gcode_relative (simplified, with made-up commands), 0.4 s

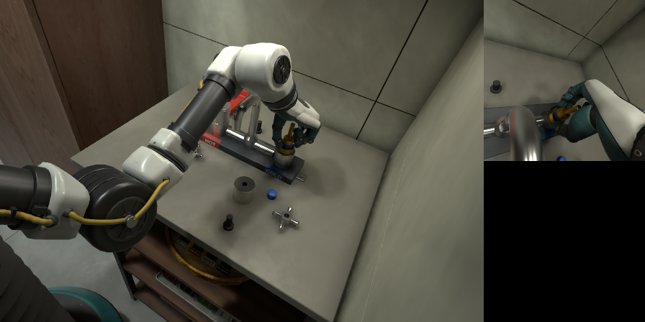R 585 -463 84, 0 1 -100, 75 -66 0, 27, tips 15 26 124, 23 68 126, 6 68 125, -10 40 66, -21 39 60. Base. Camera 73 -540 500, 68 23 -70, 43 -90 11

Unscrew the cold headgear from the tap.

G91 G1 X-0.2 Y0.2 Z-4.4 A0.0 B0.0 C0.0 S12.7
M100 (thumb) 0.0 7.3 -0.8
M100 (index) 0.1 -7.9 -0.9
M100 (middle) 0.0 -6.8 -0.9
M100 (ring) 0.0 -0.2 -0.5
M100 (little) 0.1 0.0 -0.5
